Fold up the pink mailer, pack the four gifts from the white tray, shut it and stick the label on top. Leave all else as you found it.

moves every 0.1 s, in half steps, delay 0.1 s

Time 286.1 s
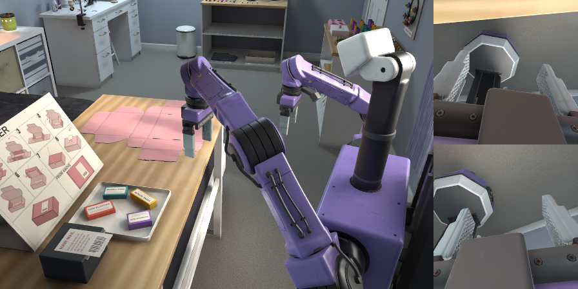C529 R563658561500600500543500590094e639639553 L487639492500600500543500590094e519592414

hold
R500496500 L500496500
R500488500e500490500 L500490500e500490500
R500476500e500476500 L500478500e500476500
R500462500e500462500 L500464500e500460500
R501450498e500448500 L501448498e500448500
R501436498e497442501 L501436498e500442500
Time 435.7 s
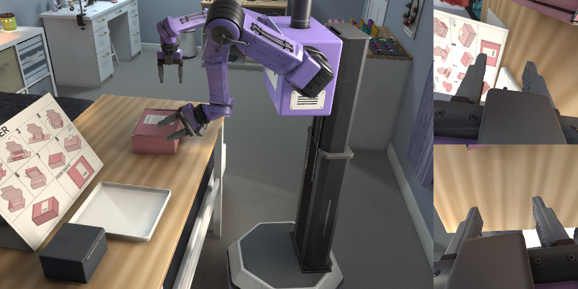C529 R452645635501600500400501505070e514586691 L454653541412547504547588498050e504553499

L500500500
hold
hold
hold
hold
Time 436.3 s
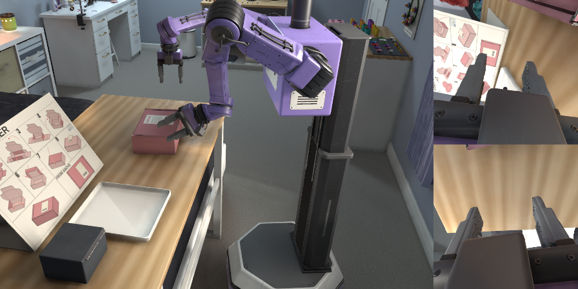C529 R452645635501600500400501505070e514586691 L454653541412547504547588498050e504553499

done
